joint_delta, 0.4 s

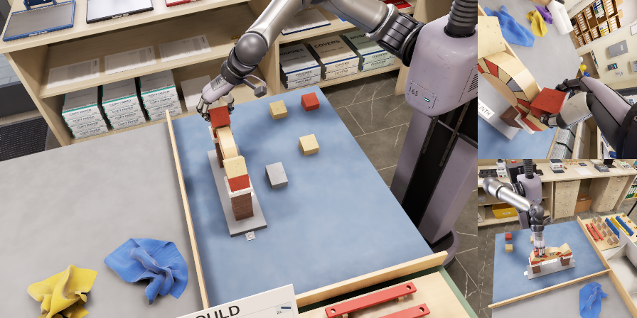R joints 132 32 45 77 -87 -63 52, 625 -214 234, -5 -17 -98, 96 -26 0, 43, tips 13 10 105, 20 65 105, 6 65 105, -9 36 47. Torso joints 750. Base. Camera 898 499 868, -27 -63 -73, -86 49 -10

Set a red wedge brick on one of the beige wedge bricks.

R496501494509495510512485t503523496i499489498m500489497r500500500 B500500500
